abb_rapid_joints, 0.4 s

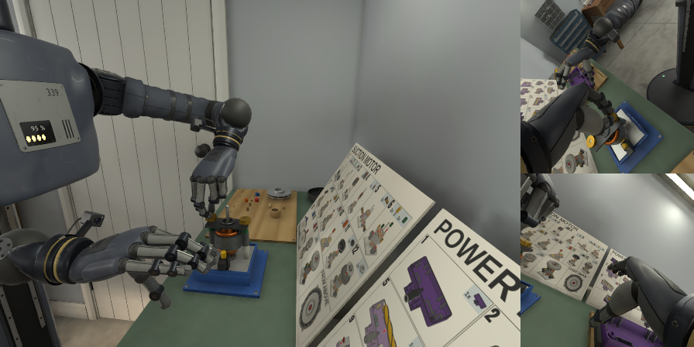R joints -30 12 -23 138 -50 -28 52, 413 -125 126, 76 11 -64, 65 -3 76, 96, tips 15 -12 123, 21 106 124, 4 106 125, -13 107 122, -28 104 102. L joints 72 47 -79 117 103 -66 -43, 386 79 144, 0 1 -100, 30 95 1, 4, tips 15 -40 123, 23 -57 125, 7 -62 126, -10 -40 61, -21 -39 55. Torso joints 751. Base. Camera 562 -421 372, -12 95 -28, 99 12 -1
T_ROB_R: MoveAbsJ [-29.8,12.1,-22.6,138.2,-50.4,-28.4,52.0], vmax, fine, tool0;
T_ROB_R: g_MoveTo 96.0;
T_ROB_R: Set_thumb [15.0,-12.1,123.1];
T_ROB_R: Set_index [21.1,105.7,124.2];
T_ROB_R: Set_middle [4.0,106.4,125.3];
T_ROB_R: Set_ring [-12.5,106.7,121.6];
T_ROB_R: Set_little [-28.2,104.4,102.2];
T_ROB_L: MoveAbsJ [72.2,46.8,-78.7,116.8,102.5,-66.1,-43.4], vmax, fine, tool0;
T_ROB_L: g_MoveTo 4.4;
T_ROB_L: Set_thumb [15.3,-40.0,122.9];
T_ROB_L: Set_index [23.2,-57.0,124.7];
T_ROB_L: Set_middle [7.0,-61.8,126.4];
T_ROB_L: Set_ring [-9.6,-39.8,60.7];
T_ROB_L: Set_little [-21.4,-39.4,54.8];
Set_torso [751.4];
Set_base [0.0,0.0,0.0];

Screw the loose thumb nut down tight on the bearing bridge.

T_ROB_R: MoveAbsJ [-29.7,12.1,-22.8,138.2,-50.3,-28.6,51.8], vmax, fine, tool0;
T_ROB_R: Set_thumb [14.9,-12.0,123.1];
T_ROB_R: Set_index [21.1,105.6,124.3];
T_ROB_R: Set_middle [3.9,106.3,125.3];
T_ROB_R: Set_ring [-12.6,106.7,121.6];
T_ROB_R: Set_little [-28.2,104.3,102.2];
T_ROB_L: MoveAbsJ [66.6,52.5,-75.5,132.0,69.0,-60.3,12.8], vmax, fine, tool0;
T_ROB_L: g_MoveTo 8.8;
T_ROB_L: Set_thumb [15.2,-34.6,124.9];
T_ROB_L: Set_index [23.6,-58.7,125.6];
T_ROB_L: Set_middle [5.8,-57.0,124.5];
T_ROB_L: Set_ring [-9.6,-39.7,64.8];
T_ROB_L: Set_little [-21.4,-39.2,58.5];
